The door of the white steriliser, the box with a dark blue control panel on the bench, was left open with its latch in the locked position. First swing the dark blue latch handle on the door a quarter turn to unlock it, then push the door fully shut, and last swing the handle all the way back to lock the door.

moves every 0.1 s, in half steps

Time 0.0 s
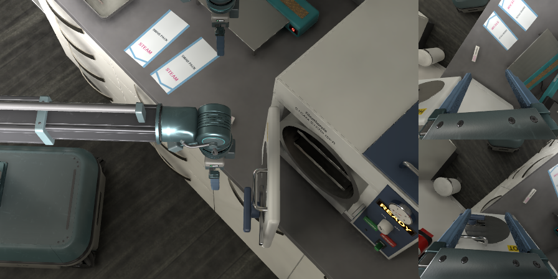C569 R494807350499600500504500600080e468744351 L496807435499600499504501600080e472744436

R498496501 L498496501
R496496507503500497500 L491496498
R494496516510502491496 L484496494
R491492527516502483500 L468496490499502498500
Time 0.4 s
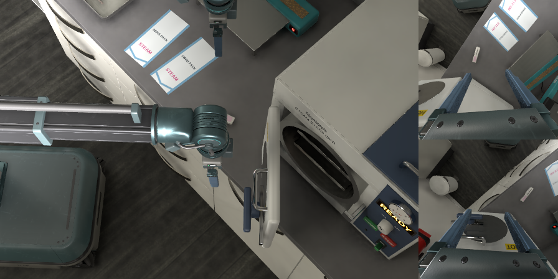C569 R493808352502600503505497600078e466745350 L495808434499600499504501600080e471745435

R489488536522504475497 L455494485499504496500
R490480542526506472500 L443494482501504496500
R492474541526508472497 L439494479501504498500
R496470540528508472500 L434496478499504498500
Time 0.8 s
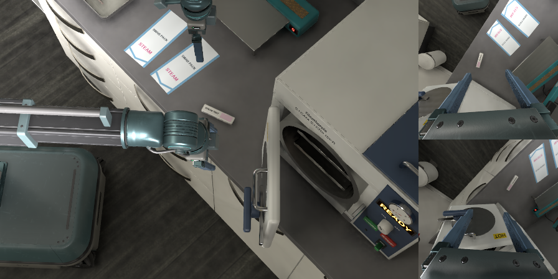C569 R492804362524595522506476597072e453744349 L482807430502600500507500600080e458744432

R495466536528508474500 L432496477499504496500
R496462532526510474500 L430496477499506496500
R497456530526512474496 L426496478499506496500
R499450527526514474500 L426496478499506496500
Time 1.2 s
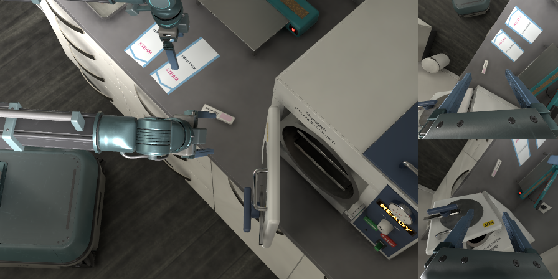C569 R492796368543582537507456589068e441744347 L467807425505600499511501599080e442744429

R499448521526516474497 L426496478499506496500
R498444515526516474500 L428496478501506496500
R499442511527516476500 L432496479501506496500
R499440504527518476500 L433496480499506496500
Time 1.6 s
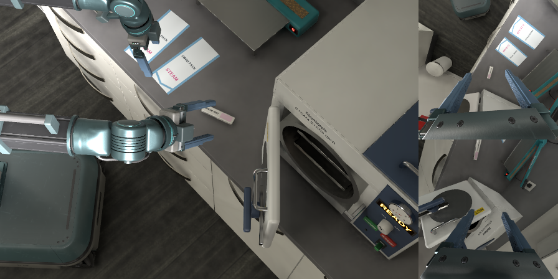C569 R492785371561564545508437578065e429744345 L453807420508600499516500599080e425744425

R500440500525518477496 L435496482498506494500
R499438496525520479500 L439496481498506494500
R499438490525520479500 L442496482499506496500
R500440484526520481500 L446496483499506496500
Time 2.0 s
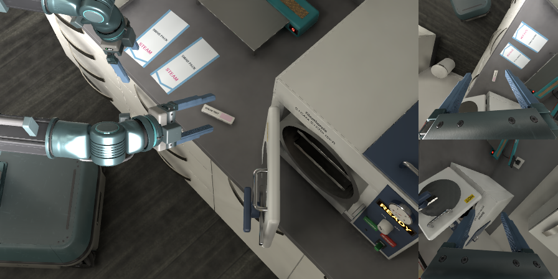C569 R492773370577545546508423563061e420744344 L440807416512599498520500598080e410744423

R499442480524522481500 L452496484499506496500
R495444474524522481495 L457496485499506496500
R494444470525522483500 L460496484499506496500
R496444462526524483500 L462496483499504496500
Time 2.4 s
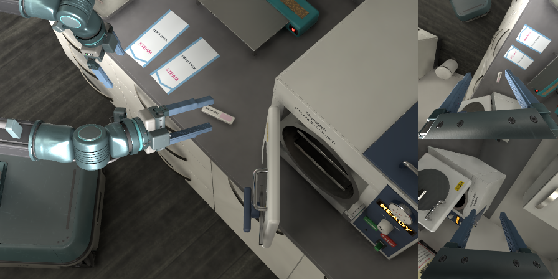C569 R492762364588527538507412547056e412744343 L431807413515599497524500597080e399744421

R495446458525526485500 L467496486499504496500
R492450455525526485496 L471496485499506496500
R493452450526526487500 L476496486499506496500
R492456446526526487500 L480496487499504496500
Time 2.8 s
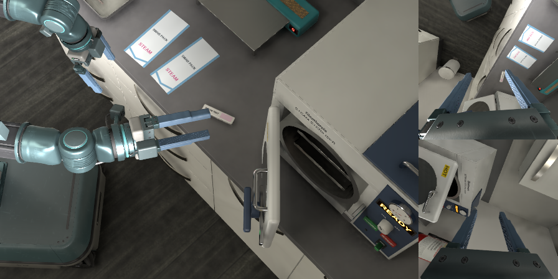C569 R491752353596512524505404528052e407744342 L426806410517598496528499596080e392744419

R491462442526526489500 L484496486497504497500
R490466440527528491495 L488496485497504497500
R492472438527528491500 L491496488499504498500
R491478442525524491500 L493496489499504498500
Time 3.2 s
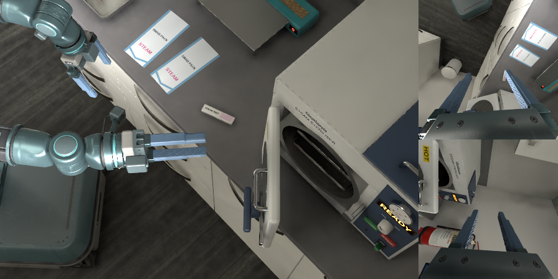C569 R490747342600503508502401510047e403744341 L424806407519598494530500595080e388744418

R492484455519520495500 L496496493
R494490470512514497500 L497498495
R496494486
hold
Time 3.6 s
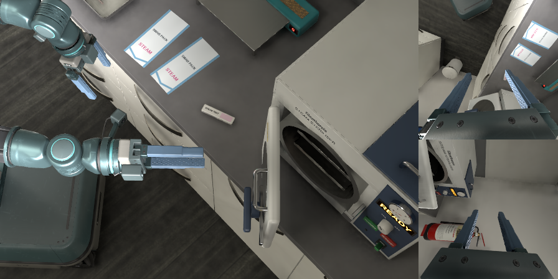C569 R490745335600500498500400500047e402744340 L424806406520598494531500595080e388744417

R498496501
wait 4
R494496502 L496498501
hold
hold
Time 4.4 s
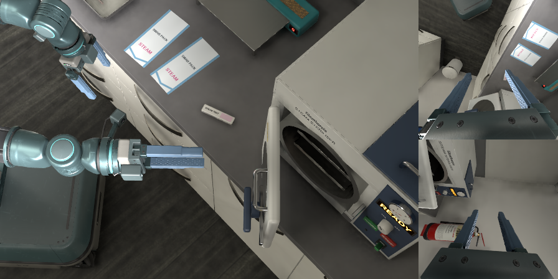C569 R489745335600500498500400500047e402744340 L423806406520598494531500595080e388744417

hold
R499498502
R499502502 L498502501
R498508501e500514500 L498510501e498514501
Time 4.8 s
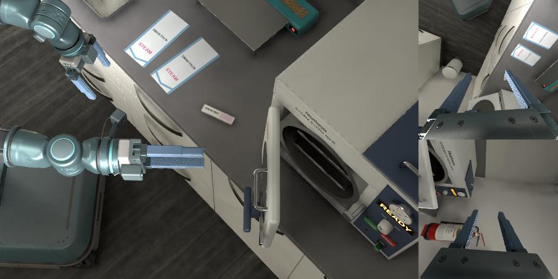C569 R489745335600500498500400500047e402745340 L423807406520598494531500595080e388745417

R496518501e500522500 L498520501e498522501
R496524501e500528500 L498526501e498528501
R498530501e500534500 L498532501e498534501
R498538501e500540500 L496538501e500540500
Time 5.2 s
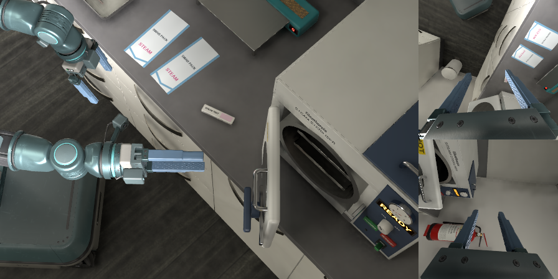C569 R489752335600500498500400500047e402750340 L423813406520598494531500595080e388750417

R498544501e500544500 L498546501e500544500
R496550501e500544500 L498552501e504544499
R498552501e500544500 L499554502e504544499
R498548501e500544500 L499554502e502544499
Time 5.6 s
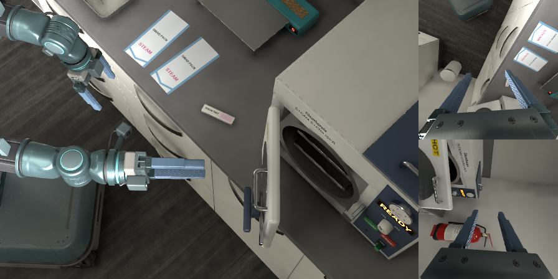C569 R489763335600501498501400500047e402760340 L424823406519598494531500595080e388760417

R498546501e500544500 L498554501e500544500
R496548501e500544500 L496556501e500544500
R496546501e500544500 L496554501e498544501
R498544501501500496500e500544500 L498552501e498544501
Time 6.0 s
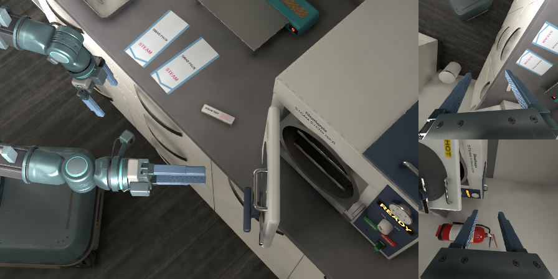C569 R489773335600501498501400500047e402770340 L423833406518598494531500595080e388770417

R498548501e500544500 L498556501e502544499
R498548501e500544500 L498556501e502544499
R496548501e500544500 L498556501e502544499
R496544501e500544500 L498552501e498544501
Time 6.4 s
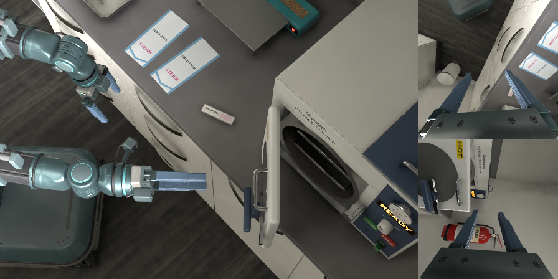C569 R489783335600502498502400500047e402780340 L423843406518598494531500595080e389780417

R498544501e500544500 L498552501e498544501
R498546501e500544500 L498554501e500544500
R498548501e500544500 L498554501e500544500
R498548501e500544500 L498556501e500544500
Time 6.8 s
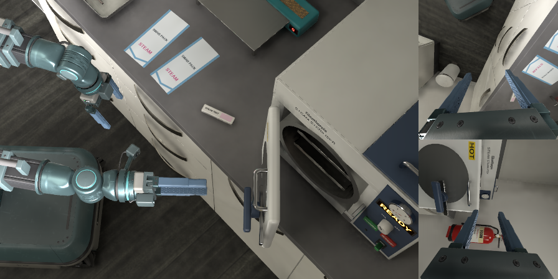C569 R489793335600502498502400500047e402790340 L423853406519598494531500595080e388790417

R498548501e500544500 L498556501e500544500
R498548501e500544500 L498556501e500544500
R498544501e500544500 L498552501e498544501
R496546501e500544500 L498556501e500544500
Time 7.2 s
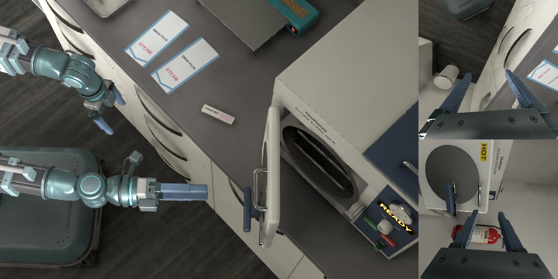C569 R489803335600501498501400500047e402800340 L423863406519598494531500595080e388800417

R496546501e500544500 L498554501e500544500
R498546501e500544500 L498554501e500544500
R498548501e500544500 L498556501e500544500
R498546501e500544500 L498554501e500544500
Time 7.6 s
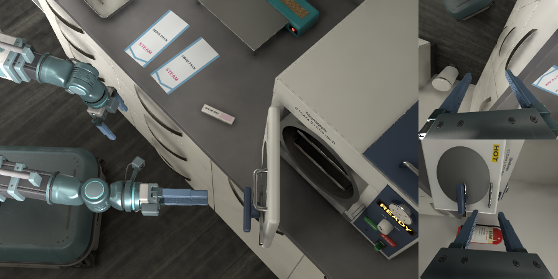C569 R489813335600502498502400500047e402810340 L423873406518598494531500595080e388810417

R498546501e500544500 L498552501e500544500
R498546501e500544500 L498554501e500544500
R498548501e500544500 L498554501e500544500
R498546501e500544500 L498554501e500544500
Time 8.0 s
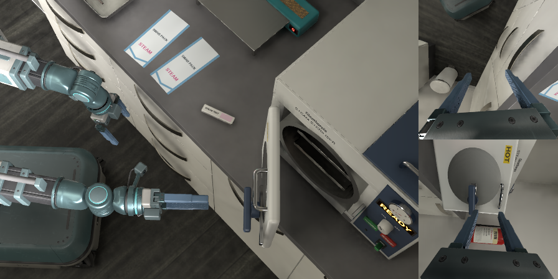C569 R489823335600502498502400500047e402820340 L423883406518598494531500595080e388820417

R498546501e500544500 L498554501e500544500
R498544501e500544500 L498552501e500544500
R498540501e500544500 L498548501e498544501
R498534501e500544500 L498542501e496544501
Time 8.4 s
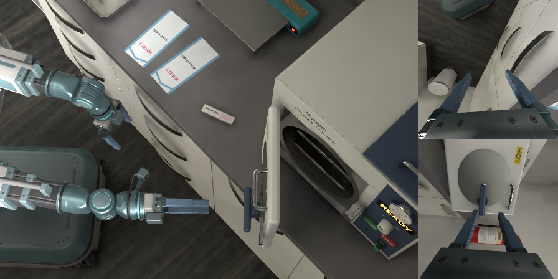C569 R489832335600500498500400500047e402830340 L423893406519598494531500595080e388830417

R498528501e500536500 L498534501e496536501
R499520502e500524500 L498520501e498524501
R497510503e498514501 L500510500e500514500
R496504501 L500504500e500506500
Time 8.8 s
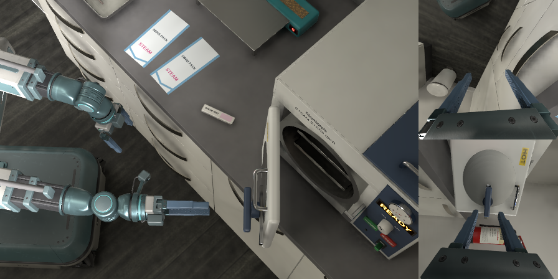C569 R489836335600500498500400500047e402836340 L423898406520598494531500595080e388836417

hold
hold
R523496500
R549498499500500500493
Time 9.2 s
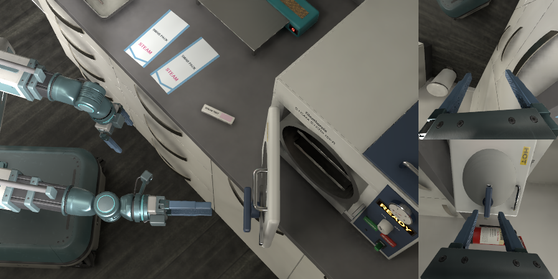C569 R491837335600500498500400500047e403836340 L423898406520598494531500595080e388836417

R572500498
R580500498498500501487
R574498497
R558498499500500500500
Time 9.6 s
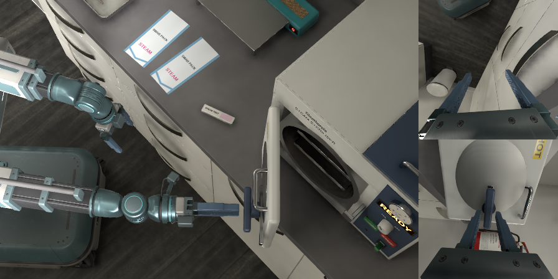C569 R509837334600500498500400500034e420836339 L423898406520598494531500595080e388836417

R537498500
R525496500
R512496499
R506496498
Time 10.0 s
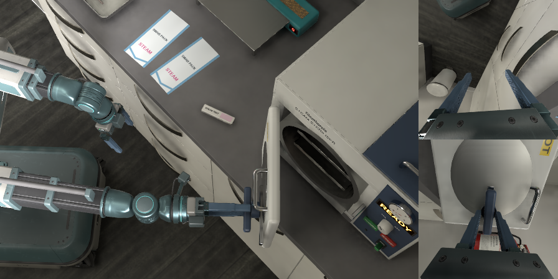C569 R514837334600500498500400500034e426836339 L423898406520598494531500595080e388836417

hold
hold
R496498501500500500466
hold
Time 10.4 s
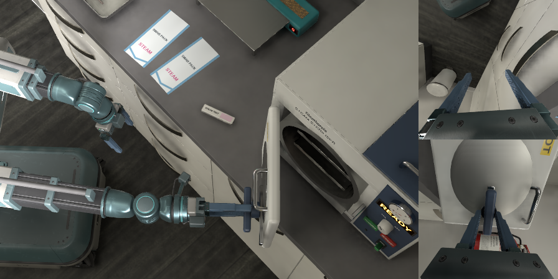C569 R514837334600501498501400500034e427836339 L423898406520598494531500595080e388836417

R498496501
hold
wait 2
L498498501
hold
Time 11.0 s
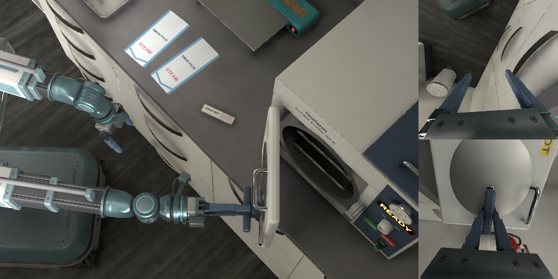C569 R514837334600500498500400500022e427836339 L423898406520598493531500595080e388836417

hold
hold
R498500501478500502500
R498500501453500502500
R498500501422500504500
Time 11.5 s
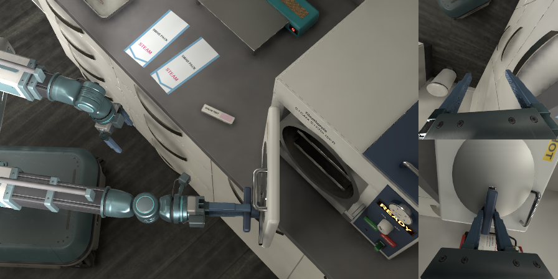C569 R514837334600500498500401513024e426836339 L423898406520598493531500595080e388836417

R501500502402500503500
R501500502396500505500
R501500504391498504500
R503502503389498504500
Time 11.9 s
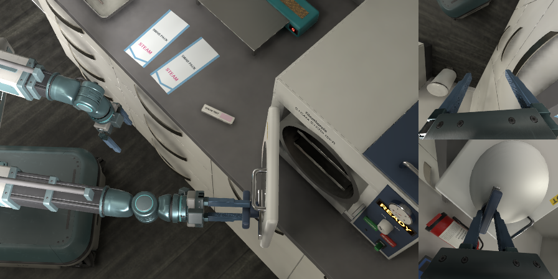C569 R513836334600500497502431573027e427836339 L423897406520598493531500595080e388836417

R504504501389498504500
R504504501391498504500
R502504499391498504500
R502504499390498506500
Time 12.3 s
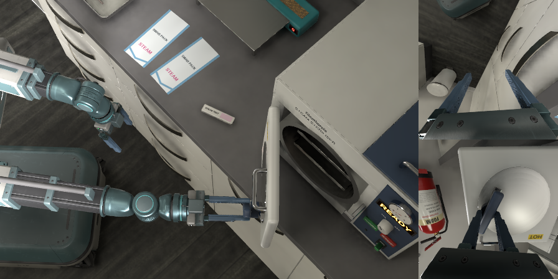C569 R514836334600500497503498600029e427836339 L423898406520598493531500595080e388836417

R501504498396500505500
R501504498419498505500
R499504498445498504500
R498502499464498503500
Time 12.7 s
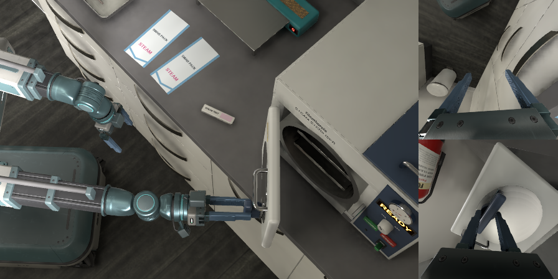C569 R514837335600500497503548588034e427837340 L423898406520598493531500595080e388837417

R497500497478498502500
hold
hold
R509498496488492501500
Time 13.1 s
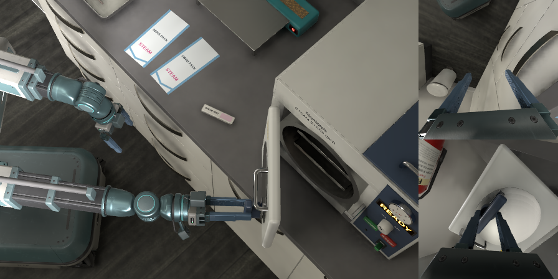C569 R515837334600500497502551586035e427837339 L423898406520598493531500595080e388837417

R523498494492484500500
R537498492500476500500
R544498493511474501500
R544498495521474503500
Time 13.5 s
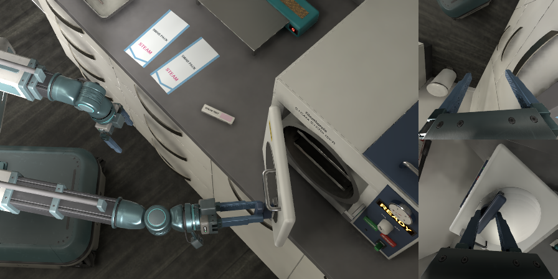C569 R522837334599500512489547587034e435836331 L423898406520598493531500595080e388836417

R541498498526476505500
R539496500526478505500
R537496500527478507500
R538498502527478507500
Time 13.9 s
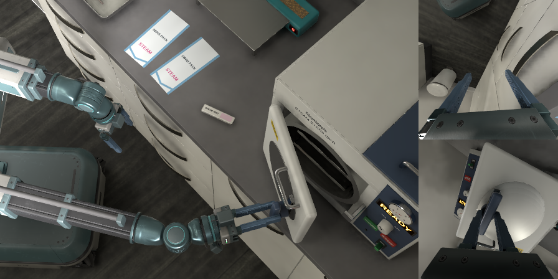C569 R531837334596500529472527592028e447836322 L423898406520598493531500595080e388836417

R538496504527478509500
R541496508525476510500
R544496511523474510500
R550496516517472510500
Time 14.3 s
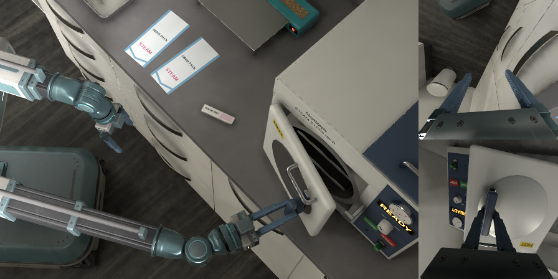C569 R541837336589500545455507589023e460836314 L423898406520598493531500595080e388836417

R553496519512470507500
R548496518505472505500
R538496517500478500500
R528496513500484500500
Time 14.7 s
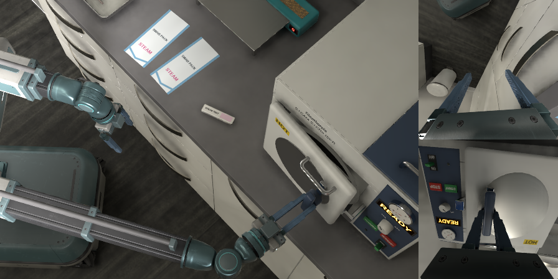C569 R551837340578501562438500578022e477836308 L423898406520598493531500595080e388836417

R524496514500488500500
R520496513500492500500
R521496515
R524496519
